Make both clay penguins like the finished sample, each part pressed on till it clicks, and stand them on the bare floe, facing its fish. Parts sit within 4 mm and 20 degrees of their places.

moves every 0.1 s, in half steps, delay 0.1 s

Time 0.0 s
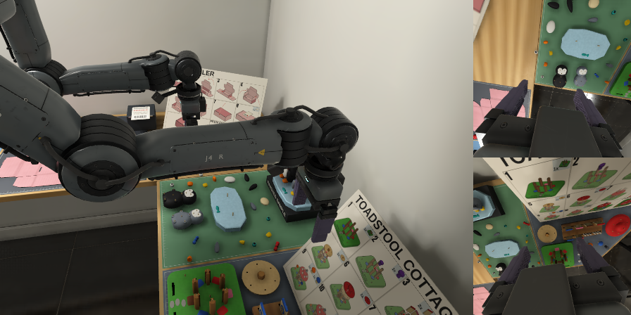C537 R541628359500600500521500402094e455570331 L469634447500600500521500402094e380589436

hold
R500496500 L500494500
R500482500e500482500 L500482500e500482500
R500466500e500464500 L500468500e500464500
R503454501e500456500 L503456501e500456500
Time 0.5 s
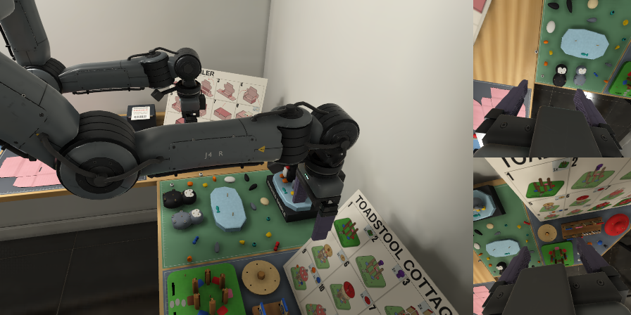C537 R541625359500600500521500402094e455569331 L469631447500600500521500402094e380588436

R500448500e500458500 L500448500e503458501
R500450500e500460500 L500450500e501460502
R500460500e500460500 L500460500e500460500
R500464500e500460500 L500464500e500460500
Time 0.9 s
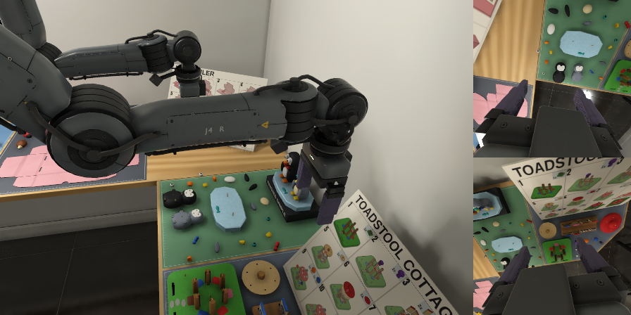C537 R541613359500600500521500402094e455557331 L470620448500600500521500402094e380576436

R500462500e500460500 L500462500e500460500
R500462500e500460500 L500462500e500460500
R500470500e500460500 L500468500e499460498
R500484500e500472500 L500484500e499472498
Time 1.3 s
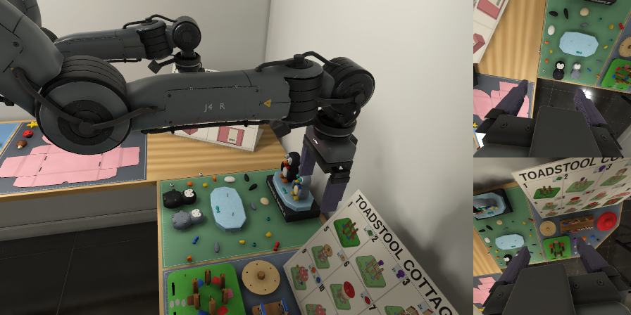C537 R541605359500600500521500402094e455548331 L470612448500600500521500402094e380567436

hold
hold
hold
L500498500
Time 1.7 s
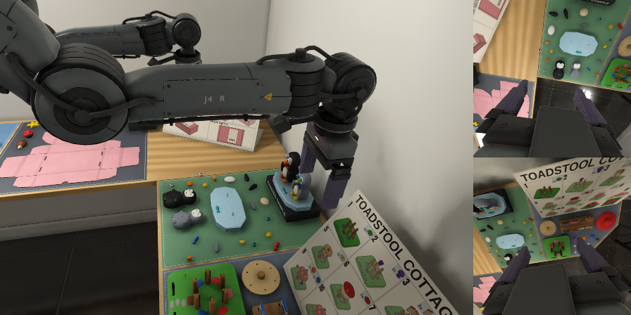C537 R541605359500600500521500402094e455547331 L470611448500600500521500402094e380566436

R498500501500500500460
R478504495500500500460 L499490503500500496500
R448510484500500500460 L500476504502500490500
R419518474 L498468505503500488500
R399520468 L499466507502500486500
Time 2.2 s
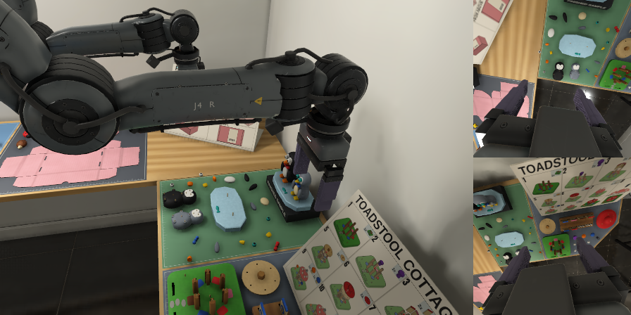C537 R536606357500600500521500402094e449551329 L470609448504600501521500402094e378566436

R386522465 L502464508504500485500
R383524467 L501460506504500485500
R385522466 L502454508504500480500
R386522465501500502460 L502448510503500479500
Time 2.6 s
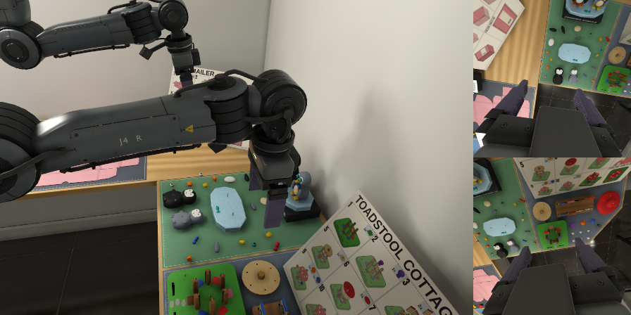C537 R512611350501600500521500402081e426563320 L470600450515599503521500402094e374566436

R385524466499500503460 L501448511503500479500
R386524465498500501470 L501446511505500478500
R386522465 L500448509506500480500
R385522466 L500452509504500480500
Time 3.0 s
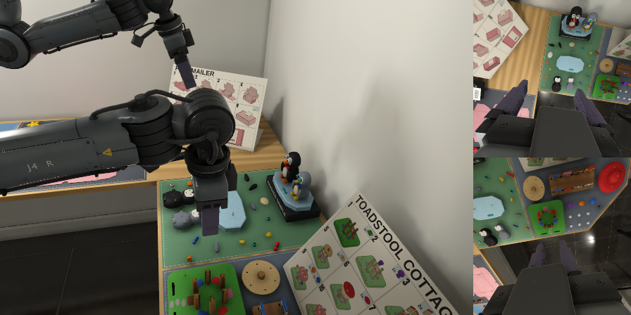C537 R486615341500600500521500402024e401566311 L470589452532595506521500402094e368565435

R387522467 L502454510504500480500
R386522465 L502456508505498482500
R385522466 L502458508503500483500
R385522466 L501464506502500486500
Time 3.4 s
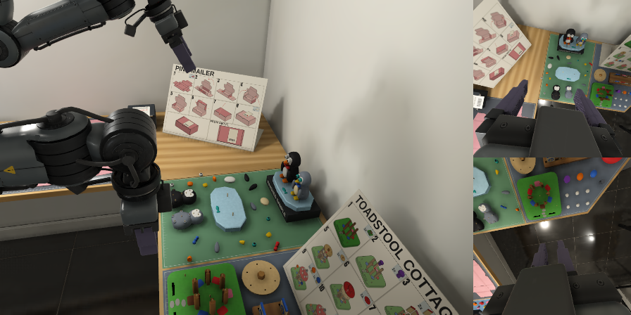C537 R458621333500600500521500402023e370557300 L470577454546588510521501402094e362564433

R393522466 L500474504502500490500
R405520472 L501480506503500492500
R428514479 L502482504501500493500
R452508487 L501484502501500493500
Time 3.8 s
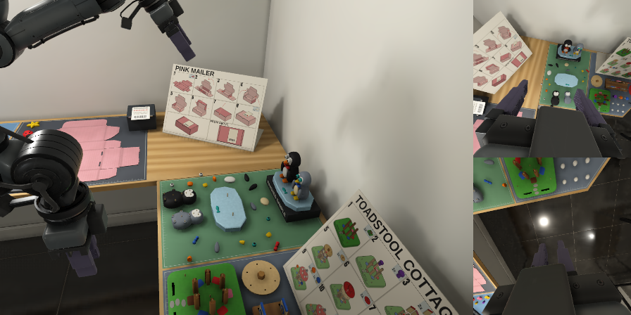C537 R435625325500600500521500402023e352545296 L470571455553584511521500402094e361564431

R478504495 L501488502
hold
R500500500
hold
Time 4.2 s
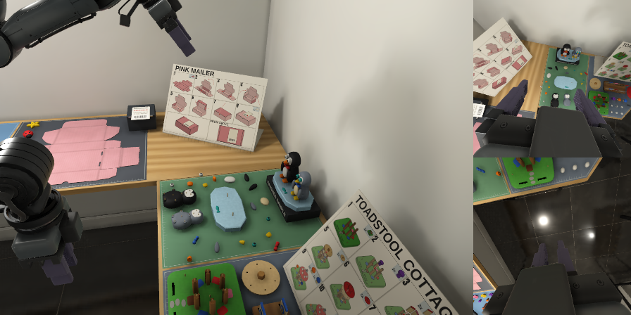C537 R431626324500600500521500402023e349543296 L470569456555583512521500402094e361564431

hold
B502502500
B506508499
B512515498
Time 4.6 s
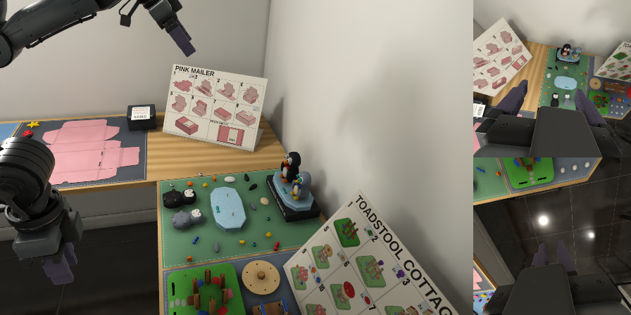C537 R431626325500600500521500402023e350543297 L471569457555583512521500402094e361564432

B518521498
B524527497
B528534496
B532539495
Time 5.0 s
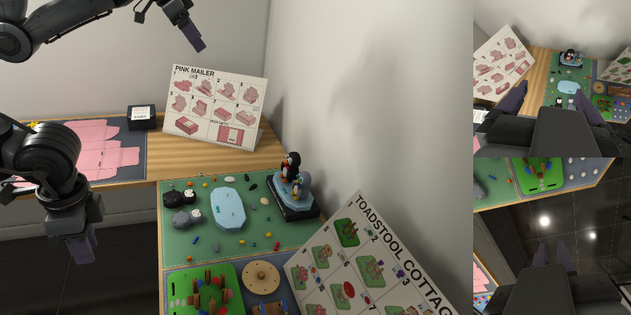C537 R438626338500600500520500402023e357543311 L479569469555583511520500402094e369564446

B536543495
B539546495
B541549495
B543551494
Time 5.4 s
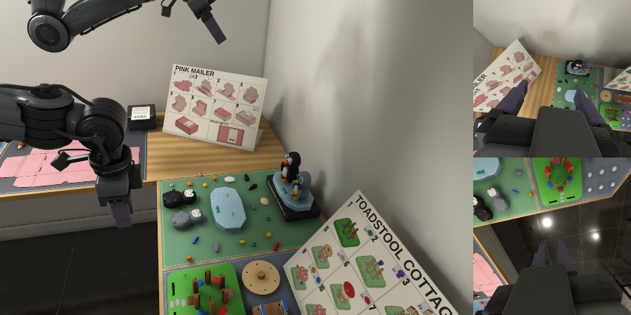C537 R450626361500600500518500402023e368543335 L493569492555583510518500402094e383564470

B544552494
B544552494
B543551494
B541549494
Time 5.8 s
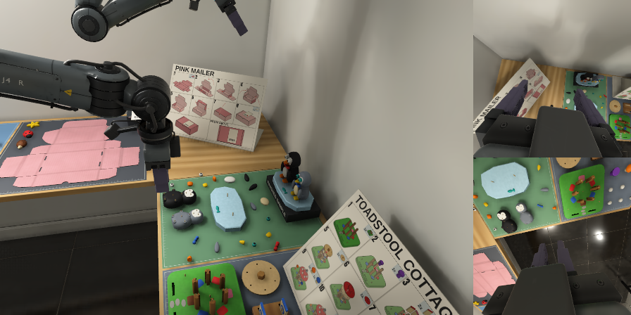C537 R464626387500600500516500401023e382543362 L510569516555583509516500401094e399564496

B539546495
B536543495
B532539496
B528534496
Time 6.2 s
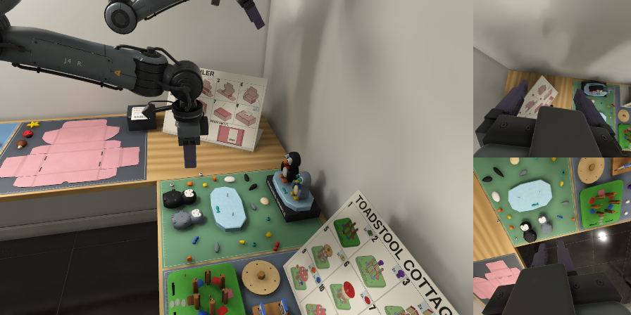C537 R477626408500600500515500401023e394543384 L524569537556583509515500401094e413564518

B524528497
B519522498
B513515498
B507509499
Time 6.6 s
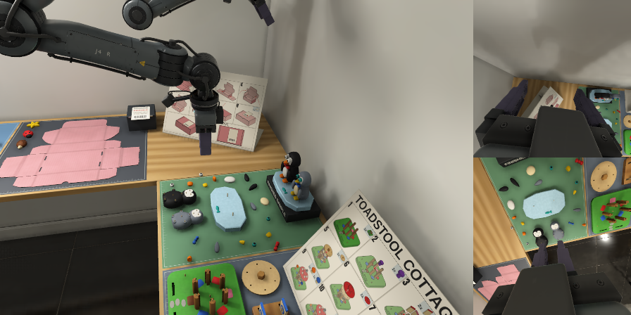C537 R483626419500600500514500401023e400543396 L532569547556583508514500401094e421564530

R498500496
hold
hold
hold
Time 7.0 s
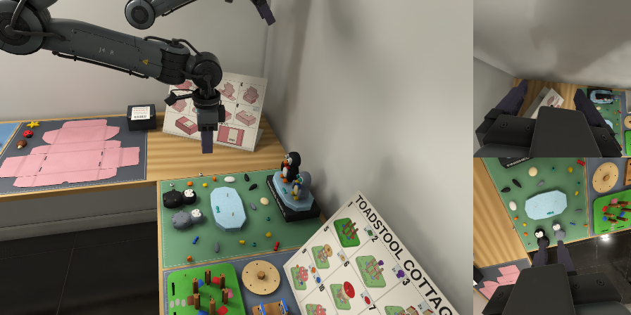C537 R483626419500600500514500401023e401543397 L532569548556583508514500401094e421564530

hold
R500502500 L500502500
R500512500e500512500 L500512500e500512500
R500528500e500530500 L500528500e500530500
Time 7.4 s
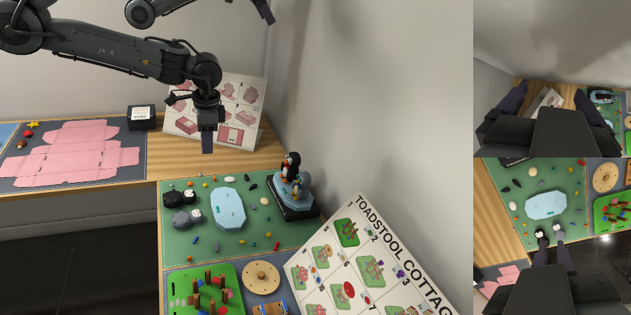C537 R483627420500600500514500401023e401543397 L532570548556583508514500401094e421564530

R500542500e500542500 L500542500e499540498
R500550500e502544504 L500550500e496540497
R500548500e502542504 L500550500e495540498
R500544500e501542502 L500544500e497540499
